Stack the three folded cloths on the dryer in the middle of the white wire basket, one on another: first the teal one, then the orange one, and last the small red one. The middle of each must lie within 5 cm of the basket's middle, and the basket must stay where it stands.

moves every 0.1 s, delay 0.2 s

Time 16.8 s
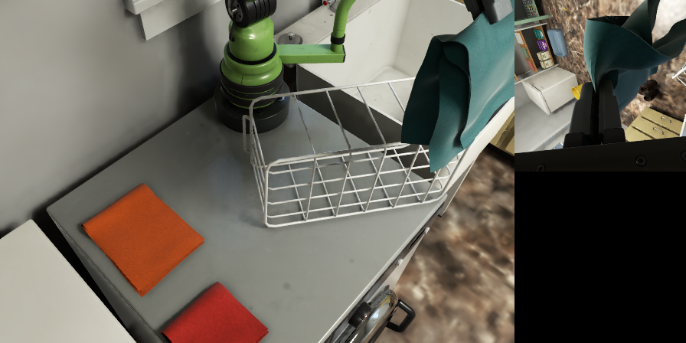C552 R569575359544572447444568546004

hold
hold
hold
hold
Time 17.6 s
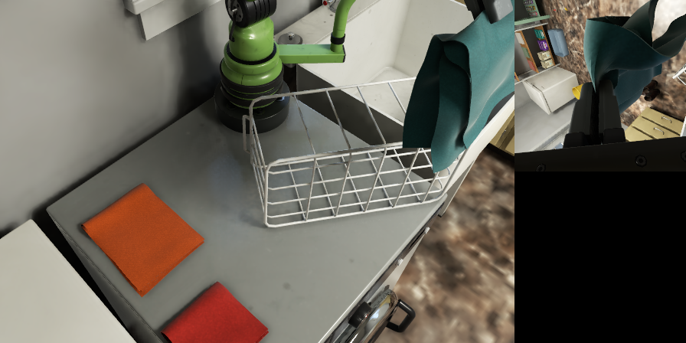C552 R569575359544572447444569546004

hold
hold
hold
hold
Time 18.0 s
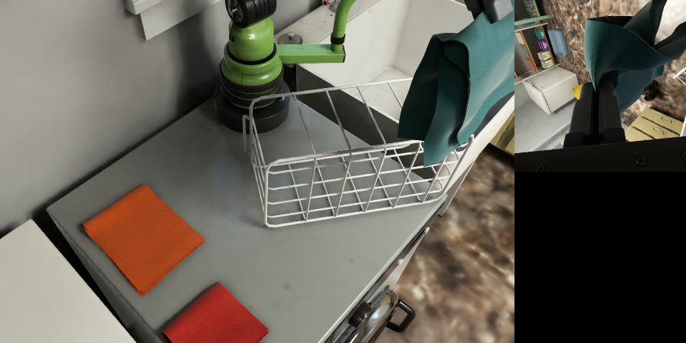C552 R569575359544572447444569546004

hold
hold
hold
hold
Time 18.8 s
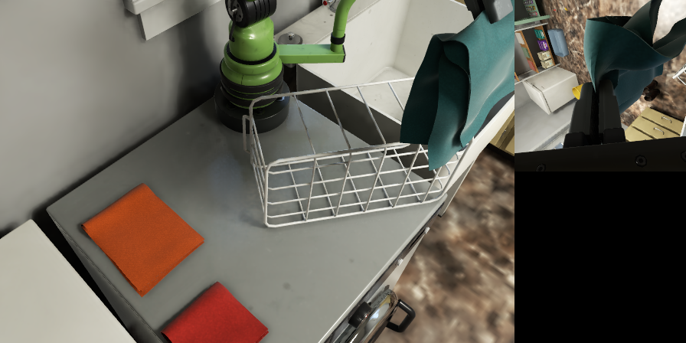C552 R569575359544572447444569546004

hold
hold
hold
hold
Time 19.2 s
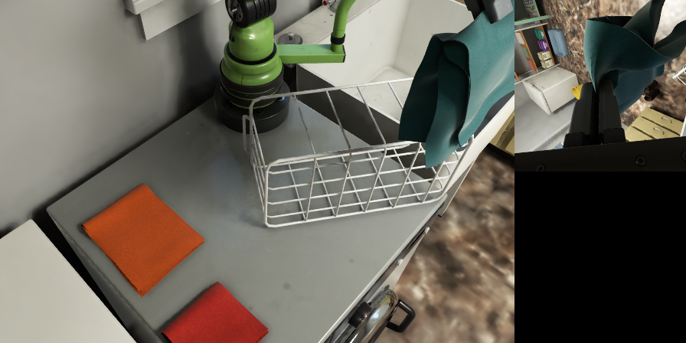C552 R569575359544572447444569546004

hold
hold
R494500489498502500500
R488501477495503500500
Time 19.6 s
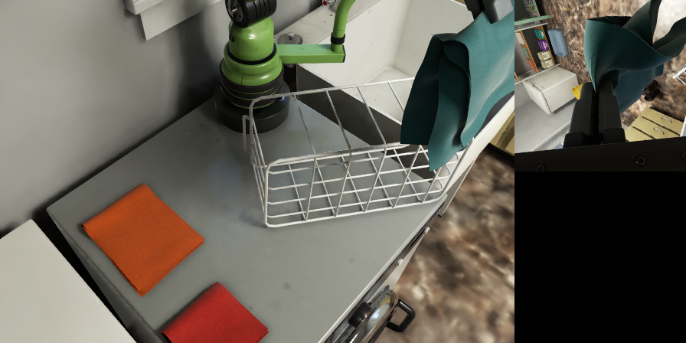C552 R569575359544572447444569546004

R481502464493505500500
R475503456492506500500
R469505454492507500500
R464508455493508500500
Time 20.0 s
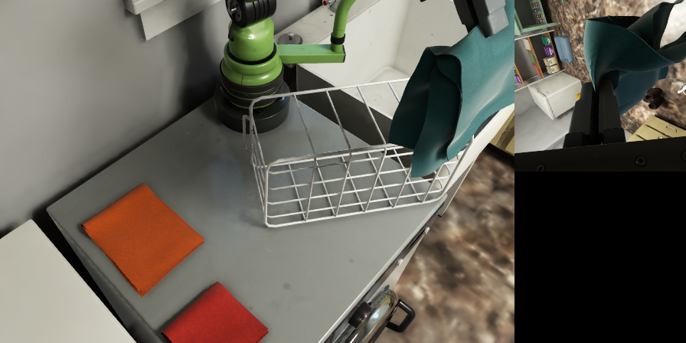C552 R565575351542569441446571545004

R459511461495508501500
R454515466497508502500
R449518473499508504500
R446521478501508504500
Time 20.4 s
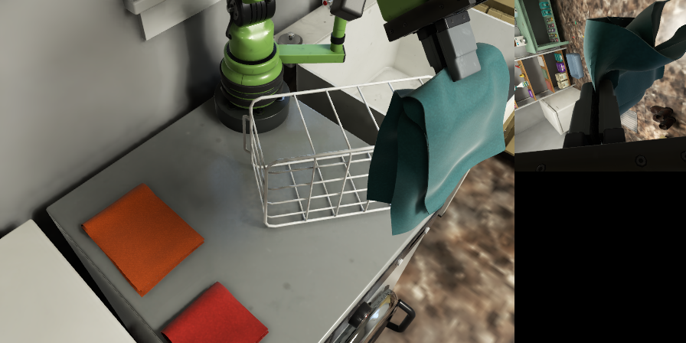C552 R553578336536565433449574544004

R445523482502508504500
R444524483503508504500
R444524485503508505500
R444525486503508505500
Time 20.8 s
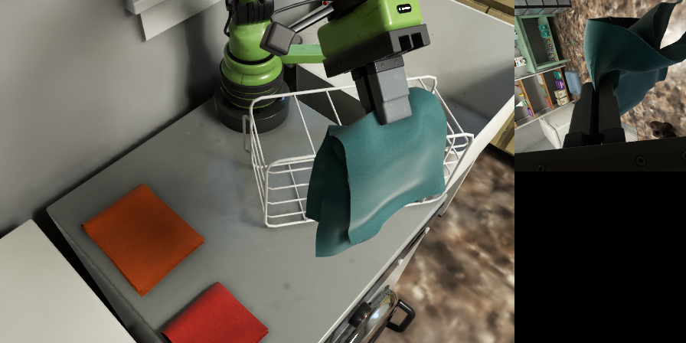C552 R535585328527567431450571549004

R444526489504507505500
R445529494506507505500
R447533501510506504500
R450536509513505504500
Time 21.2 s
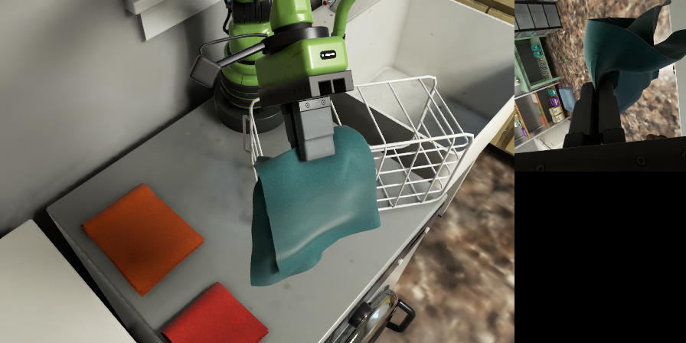C552 R516594323517571432451566556004

R455539519516504503500
R459541526517503503500
R463542532519502503500
R465542535521502503500
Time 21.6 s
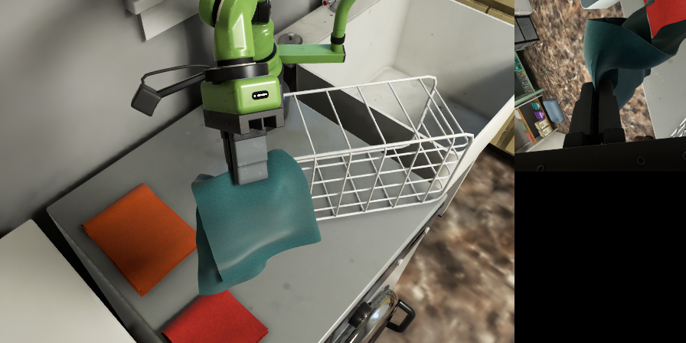C552 R499607326511581442452555568004

R466542536521502503500
R467542536521502503500
R470545533519501502500
R475547529517501502500
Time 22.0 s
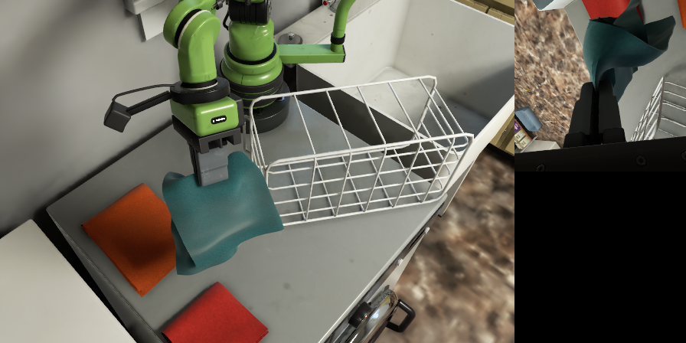C552 R486621337506592462452536580004

R481549524513500501500
R486549521510500501500
R486546524507500500500
R485542529506500499500
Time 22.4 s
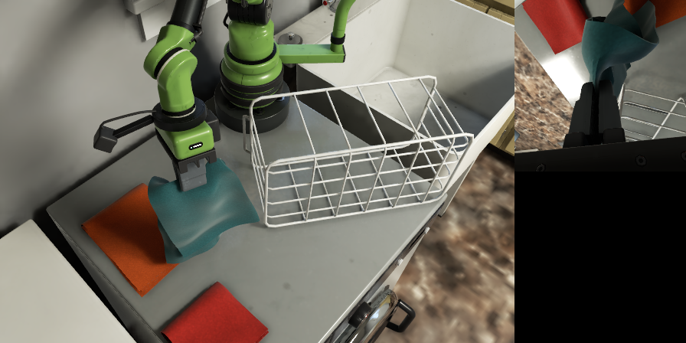C552 R478637347504598480452520585004

R482537533506500498500
R481535535506499497500
R480534536506499497500
R481534537506499498500
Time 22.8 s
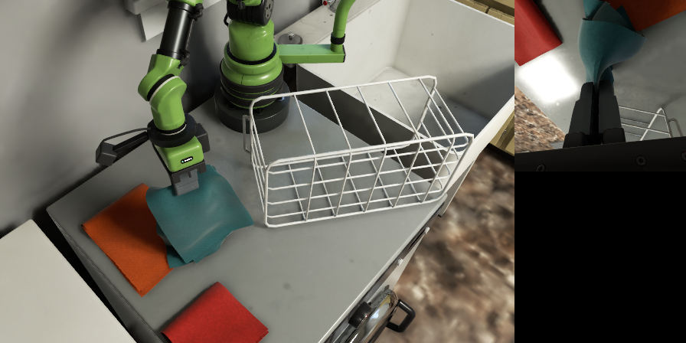C552 R472652356506599487451514586004

R481534537506500498500
R481534537506500498500
R480533536506500498500
R481533536506499498500
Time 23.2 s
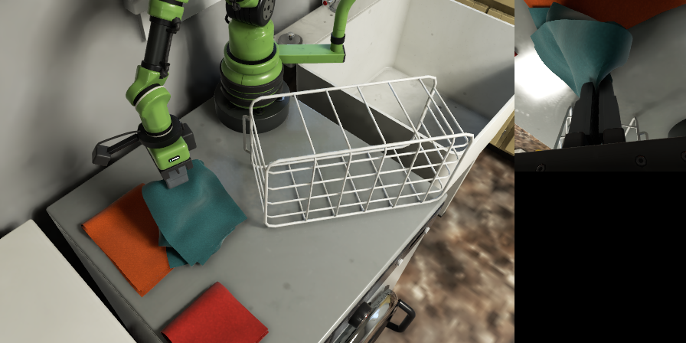C552 R465663369509599493451510587004

R482533533505499498500
R484532531504499498500
R485531527503500498500
R487529524503500498500
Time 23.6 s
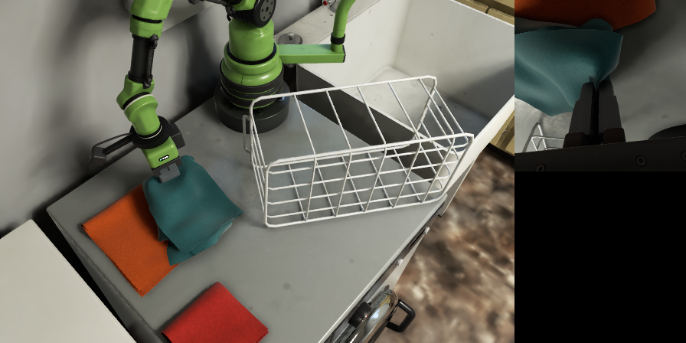C552 R459675380512599500451506587004

R490526519
R493522514501500499540
R496515509500500500540
R498508504500500500535
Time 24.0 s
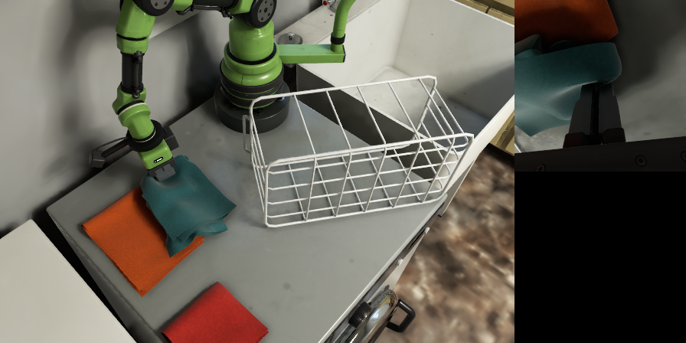C552 R454685388514599502451505587004

hold
hold
R500500500
hold
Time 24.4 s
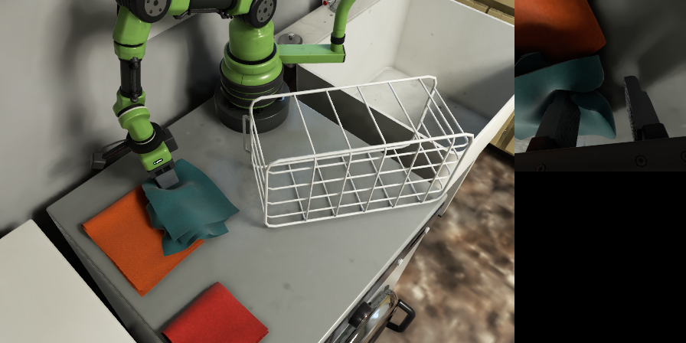C552 R454687390514599502451505587046

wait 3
R500489500
R500476500
R501461499
R503452497500501501500
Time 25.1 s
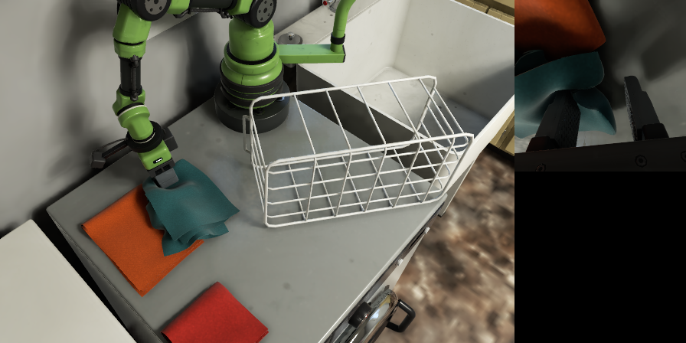C552 R454686390514599502450505587046

R508446492500501502500
R515445487500502503497
R521445481500502504500
R526447477500502504500
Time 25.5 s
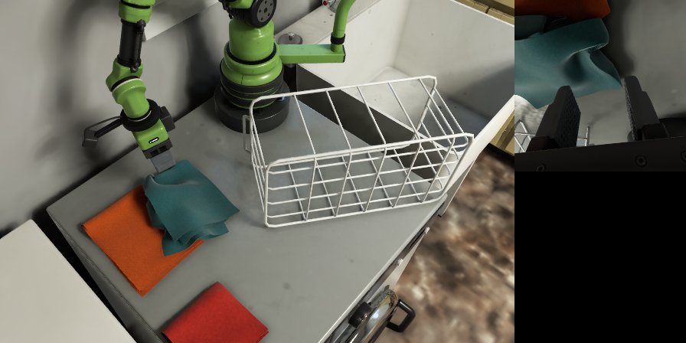C552 R455669388513599502451505587046

R529448474500502505500
R531448473500503505497
R535450474500504505500
R539453476500504505500
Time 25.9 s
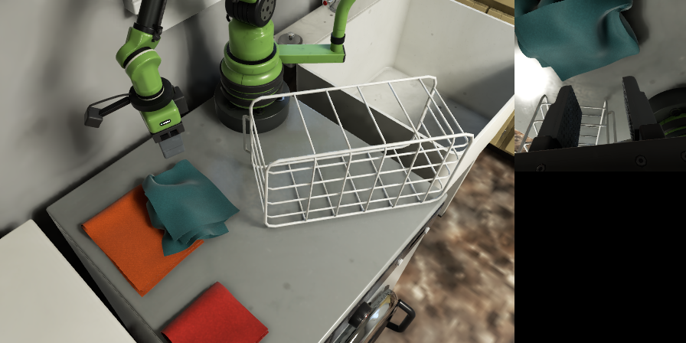C552 R464651381507600502453502588040

R547460482501504505500
R554468488501505504497
R561478496503506503500
R564486502503506502500
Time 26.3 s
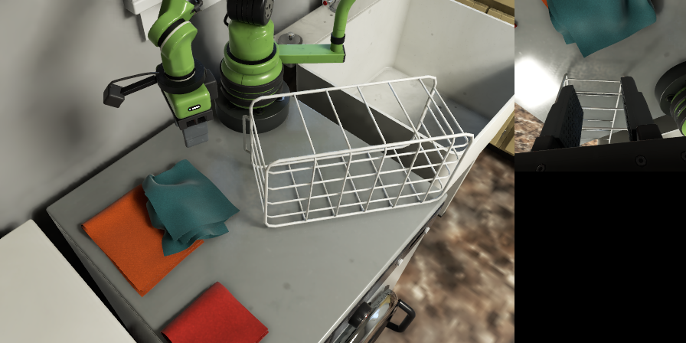C552 R478636373500600502457498590037

R566492507504506501500
R565496511504506501497
R563499516505506501500
R560501521505506502500
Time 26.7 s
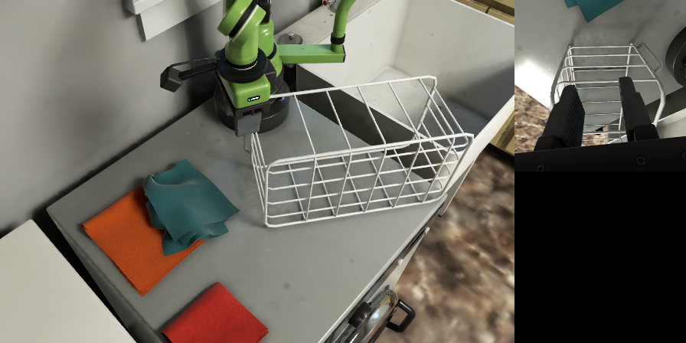C552 R499631374497600506464494593034

R556502527505506503500
R551504532505506503500
R546505536505506503500
R542506539505506504497
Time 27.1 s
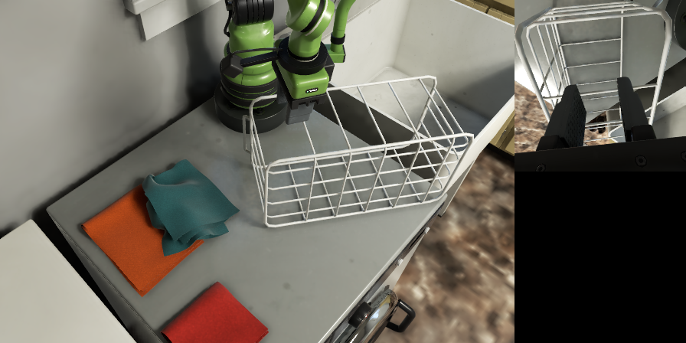C552 R519631382494599511471488595034

R539506541505506504497
R536507541505505504500
R531506536504505504500
R525505530503504503500
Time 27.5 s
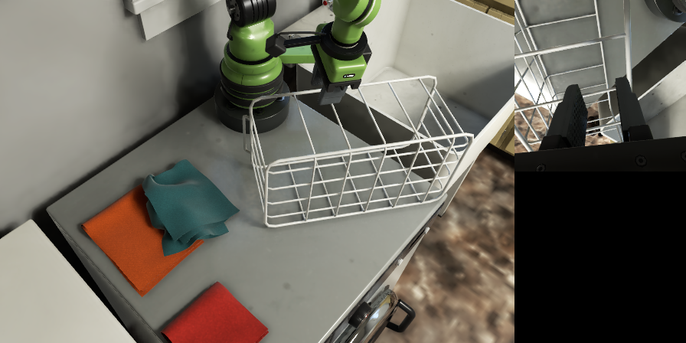C552 R533633395490598517479481596031

R516503519
hold
R503501503501500500500
hold
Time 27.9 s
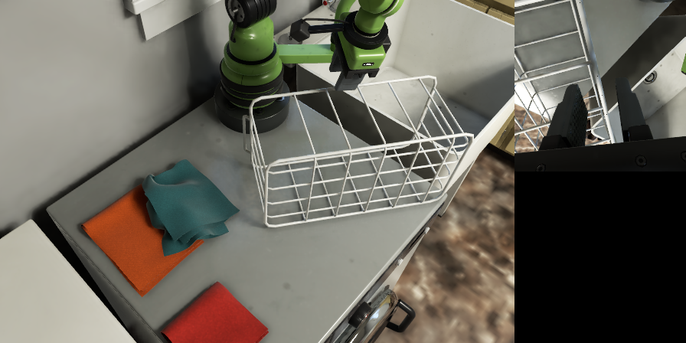C552 R540634404487597520483478596031

hold
hold
R500504501499500498500
R500508502497501495500
R500512503495501493500
